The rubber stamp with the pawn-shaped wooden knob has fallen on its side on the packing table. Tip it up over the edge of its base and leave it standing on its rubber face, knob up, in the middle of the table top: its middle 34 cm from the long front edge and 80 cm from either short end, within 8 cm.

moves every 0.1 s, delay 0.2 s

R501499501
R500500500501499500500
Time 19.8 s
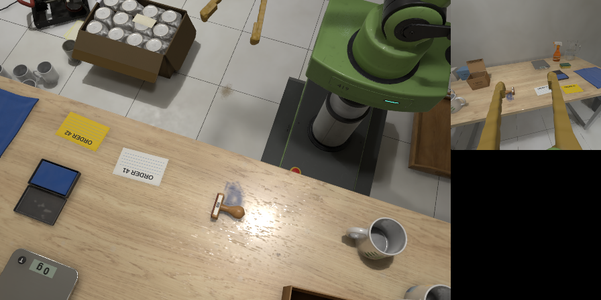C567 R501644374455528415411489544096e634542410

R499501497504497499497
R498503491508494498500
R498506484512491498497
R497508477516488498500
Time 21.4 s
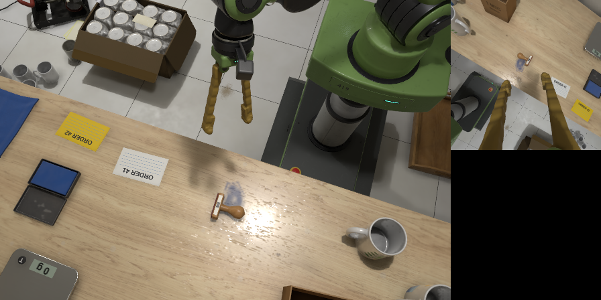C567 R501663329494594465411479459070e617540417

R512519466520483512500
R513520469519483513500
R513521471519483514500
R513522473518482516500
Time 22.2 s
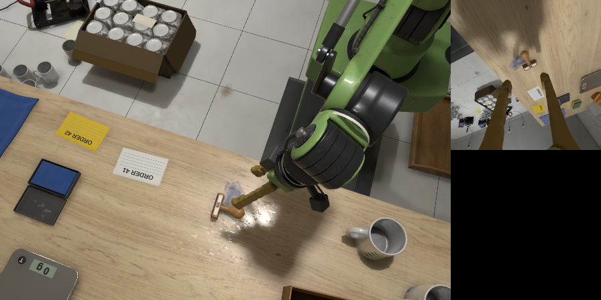C567 R511681303459591511453489413067e601542396

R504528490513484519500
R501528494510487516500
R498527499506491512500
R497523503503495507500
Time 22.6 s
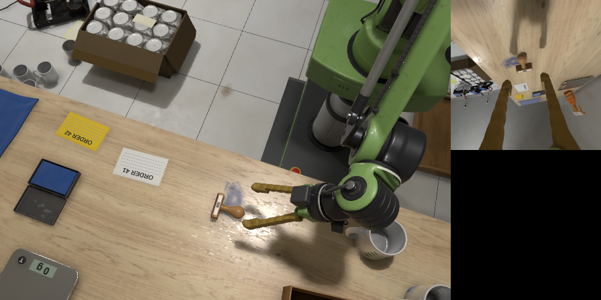C567 R513693297432572514476497403067e597547377

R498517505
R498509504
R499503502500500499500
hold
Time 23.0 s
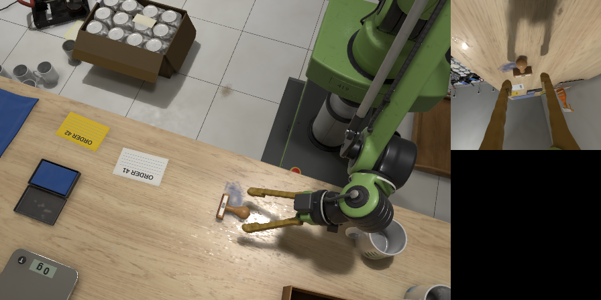C567 R512702297425565513483500401067e593553364

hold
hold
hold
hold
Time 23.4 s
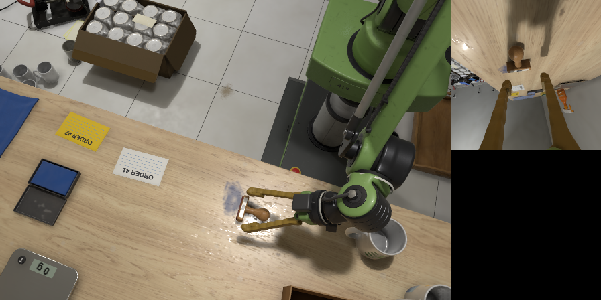C567 R512703298425565513483500401067e592553363

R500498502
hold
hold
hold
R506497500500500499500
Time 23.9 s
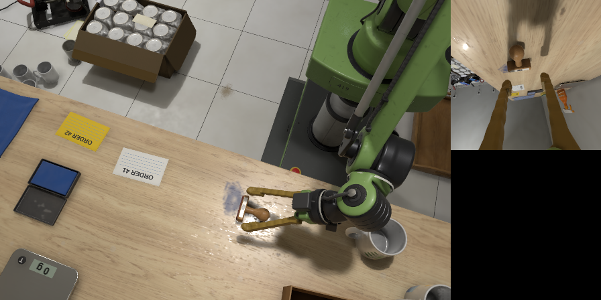C567 R512703298426566513483500401067e592553364

R512496500499500496500
R520497500499500493500
R524499499498501489496
R523504499497501486500
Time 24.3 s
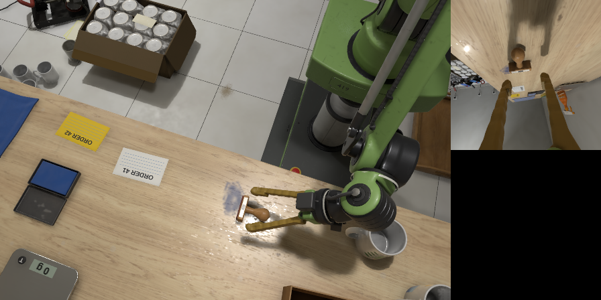C567 R515702298428568512483500401067e594552365

R516511500497500485491
R507519501498500488500
R500524501499500492493
R497523502
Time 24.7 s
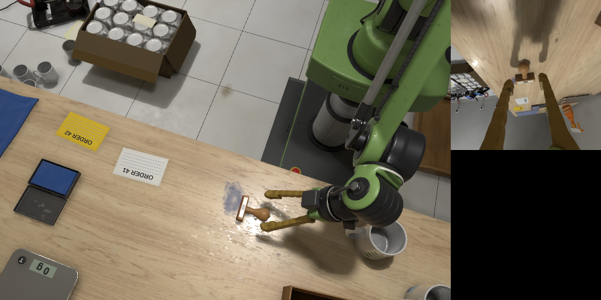C567 R523706297442581510482500402058e596549371

R496518502499500499496
R497511501
R498506501
hold
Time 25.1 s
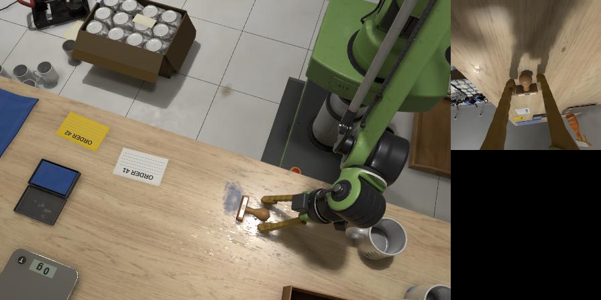C567 R522715297446584510482500402049e591553365

hold
R500498501500500500460
R500499501500500500460
R500499501500500500460
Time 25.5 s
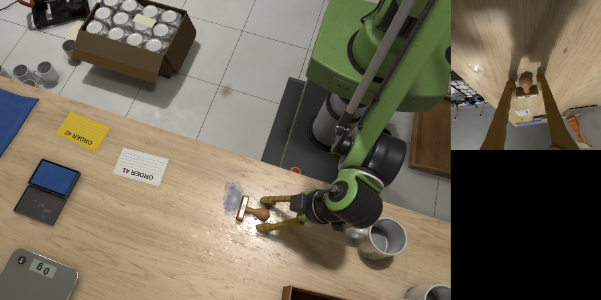C567 R522716298446584510482500402048e590554363

R500499500500500500463
hold
hold
hold
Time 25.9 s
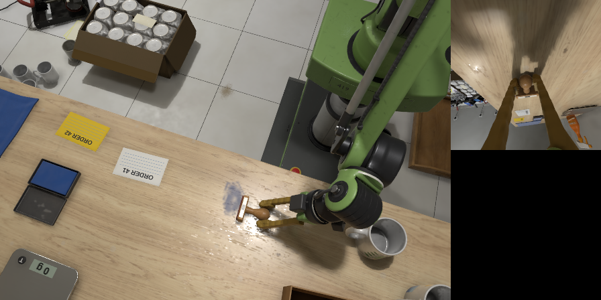C567 R522716297446584510482500402030e590554363

hold
hold
hold
R500497501499501497500
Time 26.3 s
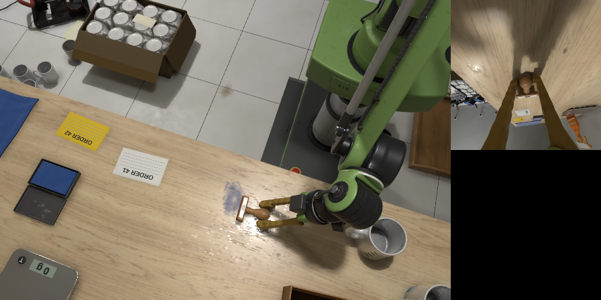C567 R522716297446584510482500402030e590554363

R500496501498501494500
R499495501497502490500
R498493500495502486500
R497492500494503483500
